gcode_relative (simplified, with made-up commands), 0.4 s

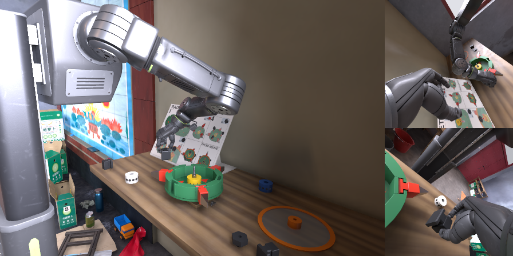R 374 -5 117, 10 22 -97, -90 44 0, 12, tips 13 22 104, 13 55 105, 5 37 53, -8 34 48, -18 34 44. L 470 98 399, 0 0 -100, -17 99 0, 33, tips 12 -7 104, 12 -70 105, 5 -36 62, -8 -34 55, -18 -33 50. Base. Camera -192 -699 407, 71 67 -21, 69 -72 2

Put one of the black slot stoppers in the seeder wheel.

T1 G91 G1 X30.0 Y-61.8 Z1.7 A0.3 B0.1 C-4.3 S0.0
T1 M100 (middle) 0.1 1.0 -0.9
T1 M100 (ring) 0.1 0.9 -0.7
T1 M100 (little) -0.3 1.0 -1.0
T2 G91 G1 X-0.2 Y-0.9 Z0.1
